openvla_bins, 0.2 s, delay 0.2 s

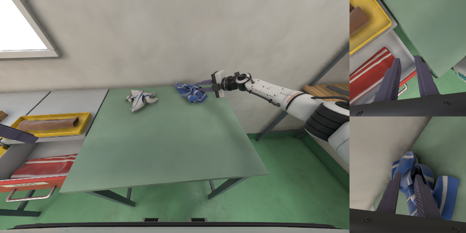R 147 -183 714, -61 -12 78, 35 84 41, 27. L -470 70 375, 28 53 80, 89 16 -42, 27. Base. Head 0 48. Camera 1314, 0 -67 -74

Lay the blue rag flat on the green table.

128 128 128 128 128 128 53 153 121 123 143 149 141 61 128 128 128 128 128
